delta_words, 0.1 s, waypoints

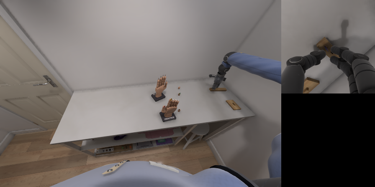R 790 705 719, 31 95 9, 65 -27 71, 11, tips 0 -17 177, 15 16 178, -15 16 178. Base. Camera 1611, 0 75 67, 100 1 0

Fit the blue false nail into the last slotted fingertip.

R down 6 tipaway 0 close 10t500505500i500495501m500494500 B500500500
